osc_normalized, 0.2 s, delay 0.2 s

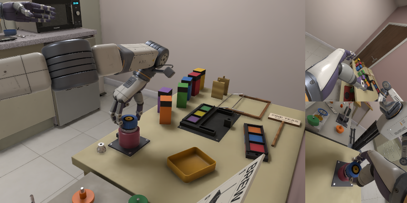R 547 -402 93, 0 1 -100, -94 34 0, 49, tips 15 14 124, 25 78 126, 6 78 125, -10 42 57, -22 41 52. L 587 48 386, 28 -94 -17, -96 -27 -6, 96, tips 15 12 123, 21 -106 124, 4 -106 125, -13 -107 122, -28 -104 102. Camera 30 -847 471, 75 51 -42, 57 -82 2

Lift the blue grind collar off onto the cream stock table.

[0.000, 0.000, 0.000, 0.001, -0.003, 0.012, 0.29, 0.000, 0.000, 0.000, 0.000, 0.000, 0.000, 0.000, 0.000, 0.000, -0.006, 0.007, -0.007, 0.000, 0.000, 0.000, 0.000, 0.000, 0.000, 0.000, 0.000, 0.000, -1.00, 0.000, 0.000, 0.000, 0.000, 0.000, 0.000, 0.000, 0.000, 0.000, 0.000, 0.000, 0.000, 0.000, 0.000, 0.000]
